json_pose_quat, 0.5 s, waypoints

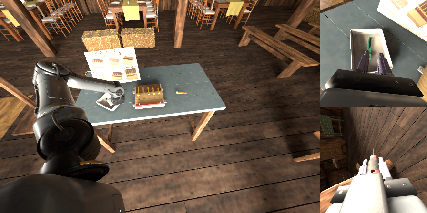R 115 -715 164, 12 -75 -65, -35 58 -74, 32. L 102 765 63, -25 71 -66, 94 33 -1, 27. Head 64 53. Camera 192 67 750, 26 55 -80, 90 -43 0
{"right": {"position": [0.115, -0.715, 0.164], "rotation": [0.020, 0.187, -0.888, 0.420], "gripper": 0.032}, "left": {"position": [0.102, 0.765, 0.063], "rotation": [0.338, -0.530, -0.742, -0.235], "gripper": 0.027}, "head": [1.125, 0.919]}

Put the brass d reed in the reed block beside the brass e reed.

{"right": {"position": [0.116, -0.715, 0.165], "gripper": 0.000}, "left": {"position": [0.238, 0.769, 0.101], "rotation": [0.226, -0.737, -0.574, -0.275], "gripper": 0.030}}
